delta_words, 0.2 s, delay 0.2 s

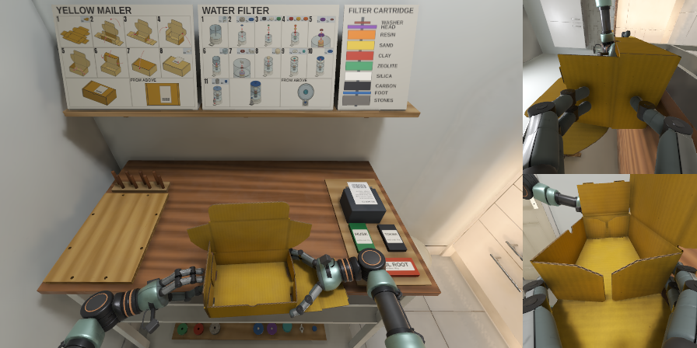R 76 672 301, -96 28 -4, -4 0 100, 126, tips 0 -88 137, 12 85 140, -12 81 142. L -161 621 271, 95 0 30, 0 100 0, 56, tips 0 38 146, 12 -37 147, -12 -35 147. Base. Head 0 41. Camera 1563, 0 66 75, 100 0 0

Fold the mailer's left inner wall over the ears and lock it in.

R right 0 close 1t500502500i500500500m500498501 L right 5 up 3 away 2 tipleft 6 open 1t500500499i500500499m500498500 B500500500
